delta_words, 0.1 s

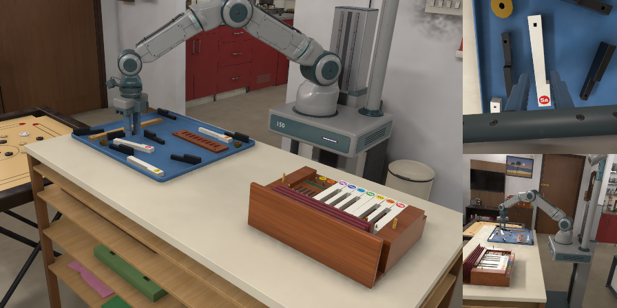R -294 494 1297, -1 100 0, 47 0 88, 28. Base. Camera 551, 2 39 92, 100 -4 0

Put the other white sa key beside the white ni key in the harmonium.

R left 15 down 20 away 8 tipaway 0 B500500500
